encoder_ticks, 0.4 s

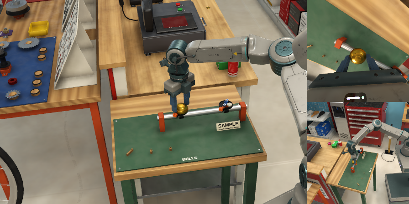R joints 28 67 75 79 116 -81 32, 654 95 107, 0 0 -100, 24 -97 0, 52. Torso joints 561. Camera -450 691 1080, 73 -32 -60, -46 -89 -8
2365,2805,2903,2948,3371,1124,2411,52,561

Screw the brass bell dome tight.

2339,2748,2807,2945,3456,1183,3020,48,561
